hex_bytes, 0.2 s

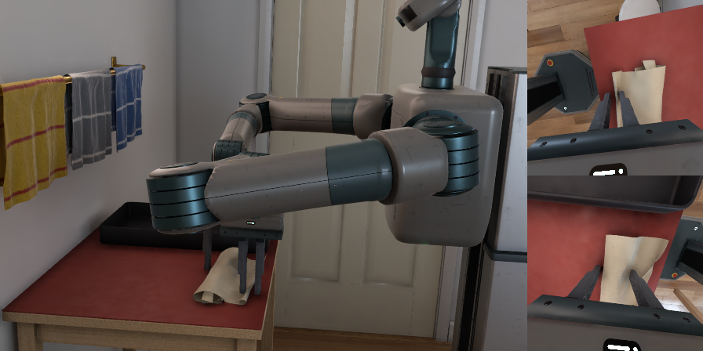R -73 524 1297, -2 99 -14, 99 0 -14, 69. L -10 523 1178, 0 100 0, -99 0 11, 20. Base. Camera 539, 1 23 97, 100 -3 0

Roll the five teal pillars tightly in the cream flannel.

8007EB7FF7F78008017B28007717D7800800800CFA800800800
